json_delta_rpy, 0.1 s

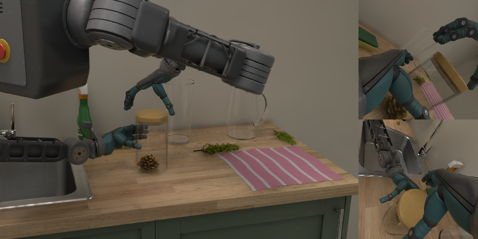R 457 -32 187, 0 0 -100, -17 99 0, 96, tips 15 -27 114, 21 120 115, 4 121 116, -12 122 112. L 463 -15 100, 48 -88 -3, -88 -48 -2, 96, tips 15 33 109, 21 -126 110, 4 -126 112, -12 -127 108. Base. Camera -780 -899 631, 81 50 -30, 53 -85 1

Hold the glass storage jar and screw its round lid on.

{"right": {"position": {"x": -0.1, "y": 0.0, "z": 11.5}}, "left": {"position": {"x": -6.8, "y": 11.4, "z": 1.7}}}
